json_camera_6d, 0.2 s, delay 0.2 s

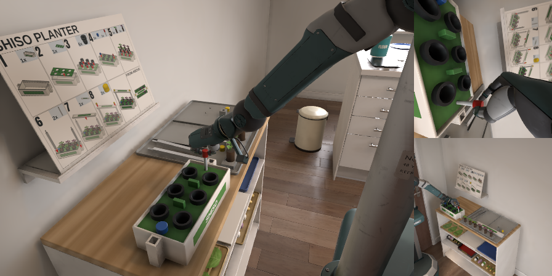R -6 41 805, 6 42 91, -99 -7 10, 6, tips 16 32 124, 15 61 125, 6 44 66. Base. Camera 1438, -4 -86 -51
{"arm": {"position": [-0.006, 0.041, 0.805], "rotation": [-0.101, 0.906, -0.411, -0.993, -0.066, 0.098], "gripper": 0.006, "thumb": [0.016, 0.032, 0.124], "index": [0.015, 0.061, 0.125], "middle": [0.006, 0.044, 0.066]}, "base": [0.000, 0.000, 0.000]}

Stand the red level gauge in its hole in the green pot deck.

{"arm": {"position": [-0.007, 0.045, 0.808], "rotation": [-0.101, 0.906, -0.411, -0.993, -0.065, 0.099], "gripper": 0.000, "thumb": [0.016, 0.035, 0.123], "index": [0.016, 0.058, 0.124], "middle": [0.006, 0.044, 0.067]}, "base": [0.000, 0.000, 0.000]}
